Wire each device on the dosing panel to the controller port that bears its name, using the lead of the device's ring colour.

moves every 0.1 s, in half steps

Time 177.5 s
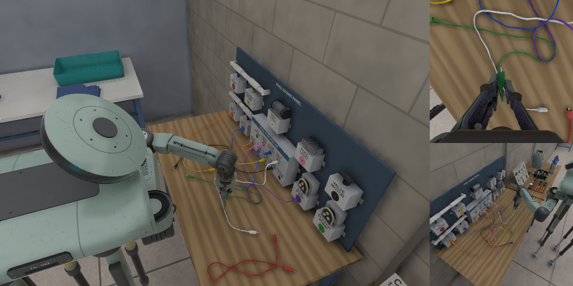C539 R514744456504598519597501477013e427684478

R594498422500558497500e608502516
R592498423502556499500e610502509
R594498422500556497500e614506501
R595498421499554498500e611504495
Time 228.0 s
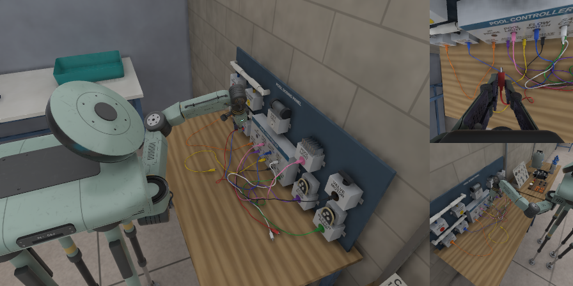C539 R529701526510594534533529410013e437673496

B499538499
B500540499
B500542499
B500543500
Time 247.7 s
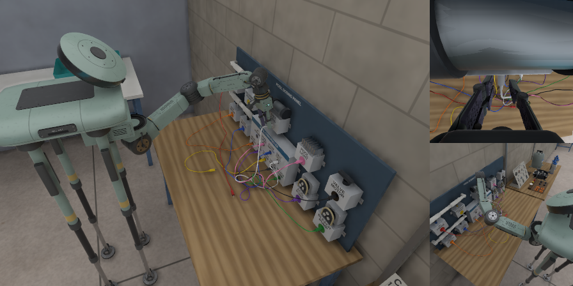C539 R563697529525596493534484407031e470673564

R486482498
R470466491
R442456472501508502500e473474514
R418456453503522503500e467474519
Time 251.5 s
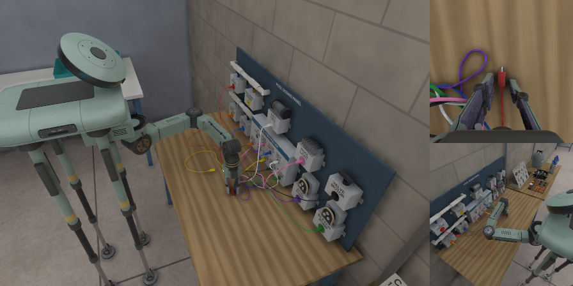C539 R520766484504599483402500480030e471716571

hold
hold
hold
hold
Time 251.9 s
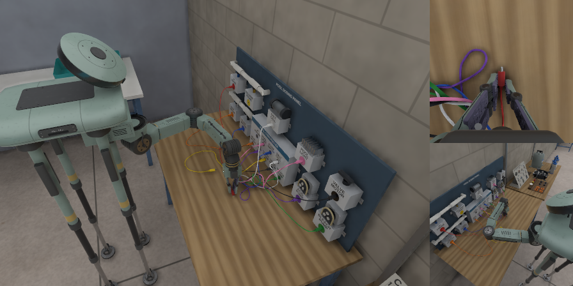C539 R520766484504599483402500480013e471716571

hold
hold
hold
hold
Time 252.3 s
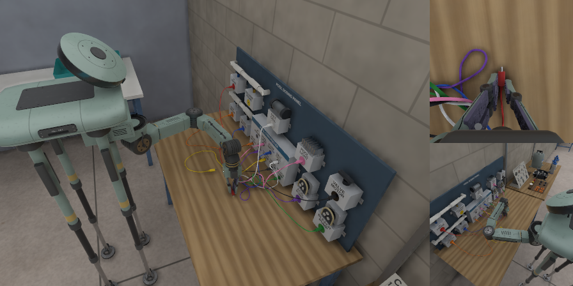C539 R520766484504599483402500480013e471716571

R499494498
R497480500
R494462499
R472442494500496500500e496470508
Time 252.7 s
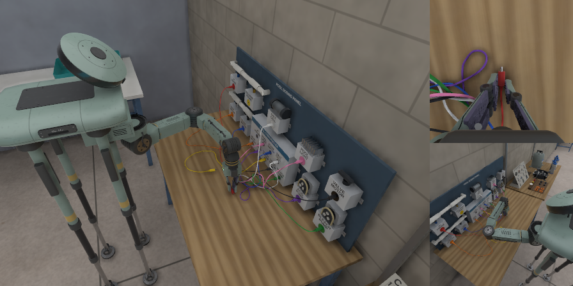C539 R520762484504599483402500480013e471714571

R448428493500486500500e490460513
R440424505500464500500e480454523
R446428523498442501500e469456532
R472440548497430500500e457462539
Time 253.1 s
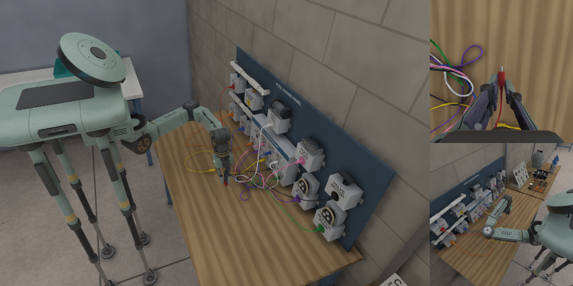C539 R510749485507598484407501463013e467705576

R498452571497426500500e450468543
R513462587498426501500e446472541
R517466597498424501500e442474539
R520470605499424498500e439476539
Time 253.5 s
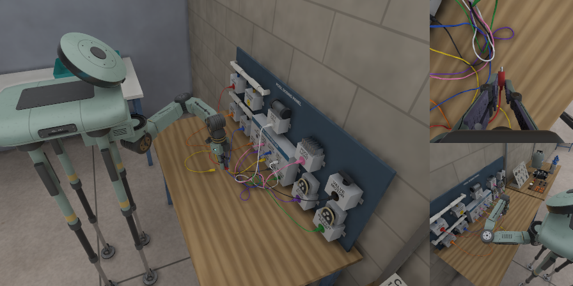C539 R510738503516598489445500417013e456699585

R524474606500424497500e439478536
R527478604502426499500e450474525
R531482606500426500500e457478519
R540488601500432500500e469478512
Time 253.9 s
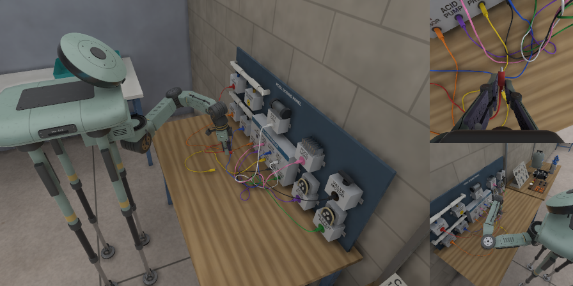C539 R516733525520598499496500400013e445695591

R555492597502438499500
R571500584503452497500
R582508570502470499500
R581510556502484499500
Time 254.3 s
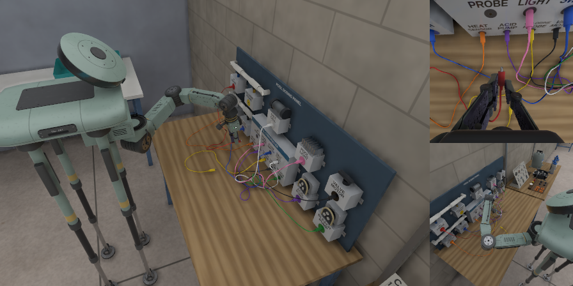C539 R529733543519598506531500405013e446693590

R572510545e529500485
R554506529500498497500
R533504515
R515502503
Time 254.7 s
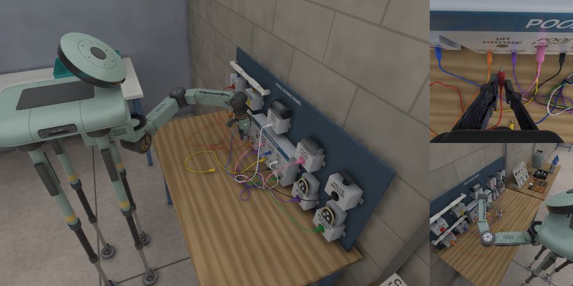C539 R541734550519598507535500406013e451693587

R506500501502502499500
R502500499
hold
hold
hold
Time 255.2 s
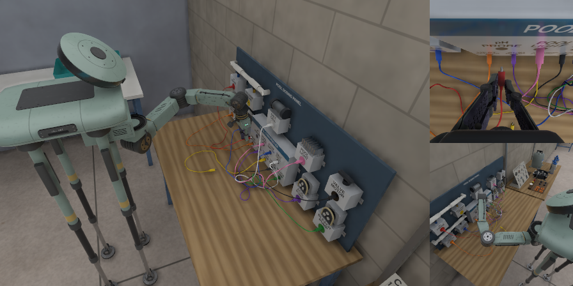C539 R541734550520598507535500406013e451693587

R518502506
R536502512
R537504514
R529502510
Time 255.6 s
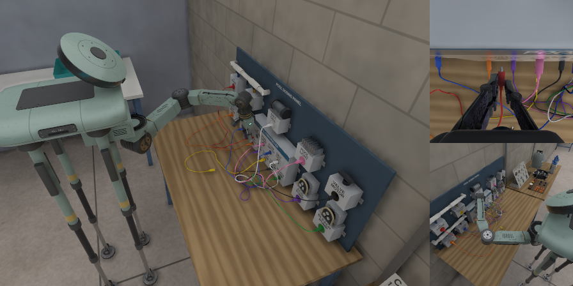C539 R547735552519598507535500406013e455694585

R519500508
R517498505
R517500505
R517500505
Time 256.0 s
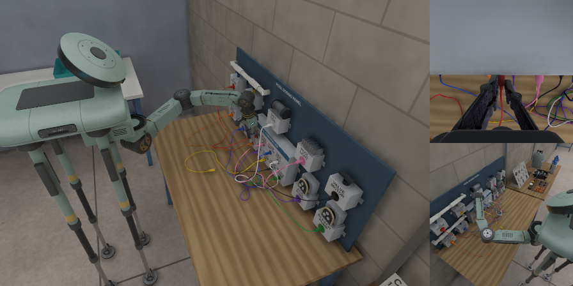C539 R550735554519598507535500406013e457694583

R519500505
R522500508e509494492
hold
hold
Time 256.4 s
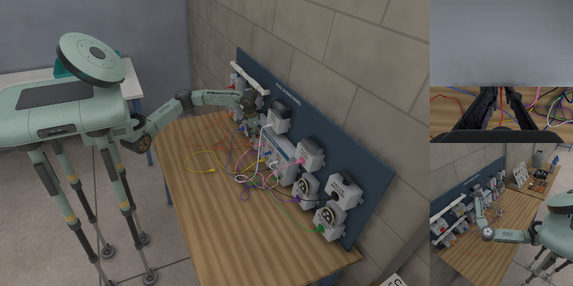C539 R552734554517598506535500406013e459693582

R517502505
hold
R514502504
R507502502
R499502498
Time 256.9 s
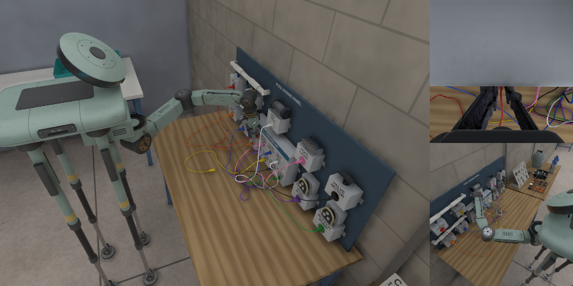C539 R552734554518598507535500406013e459693582

R497502500
hold
R499500498
hold
R499500498500500500517
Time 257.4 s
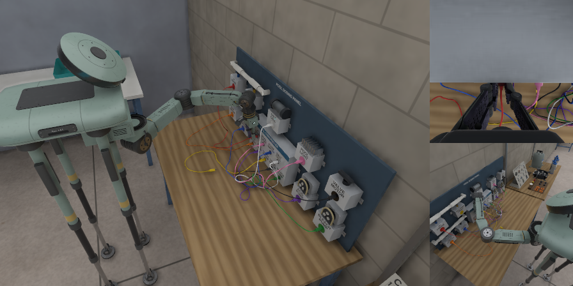C539 R552735554520598507535500406013e457694583

hold
hold
hold
hold
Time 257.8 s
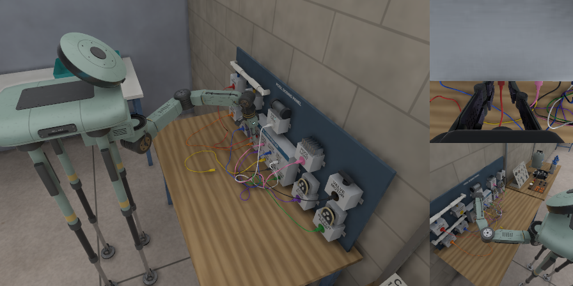C539 R551735554520598507535500406030e457694583

hold
R497498500
R488484494
R470466488
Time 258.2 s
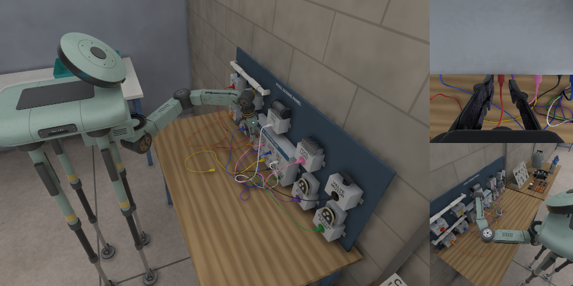C539 R550733553520598507535500406030e457693583

R438454478e464474519
R411452469e449472526
R393456460500504503500e441478529
R387468455498508504500e439484529
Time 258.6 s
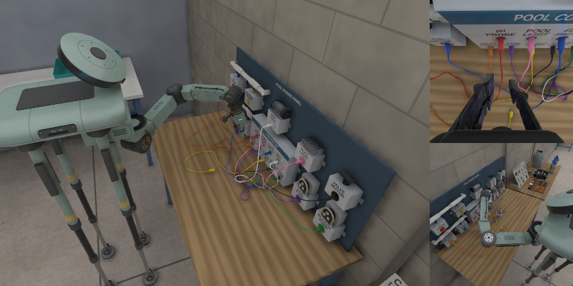C539 R531723546520598507533500406030e447689588

R387484452498510504500
R386500448498510504500e442484521
R395526440498512504500e446478515
R409552437498512504500e460490511
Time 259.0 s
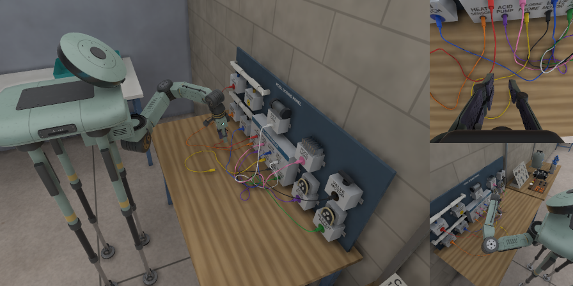C539 R509725535519598505525500403030e435685593

R424578438499510506500
R441592442498510504500
R456594451498508504500
R465590459497506503500
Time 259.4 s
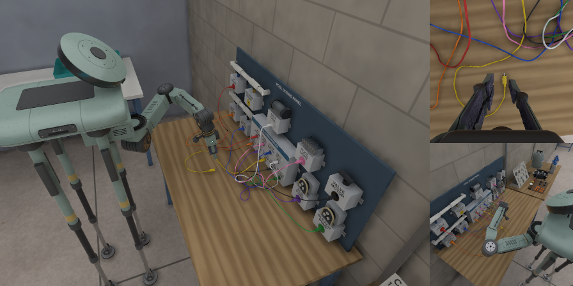C539 R497744524518598504520501402030e434691594

R480566475498504501500e508526501
R490544488
R497520497
hold
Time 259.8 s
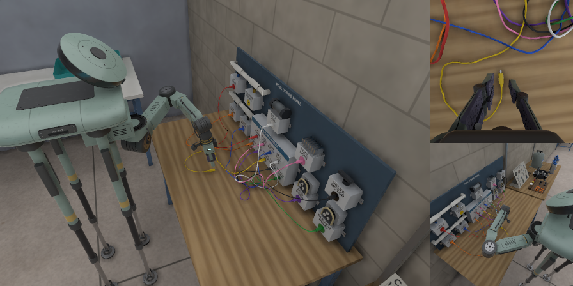C539 R495752521517598503518500402030e435695595

hold
hold
R492514499500496500500
R483528498500494500500
R483542498500492500500
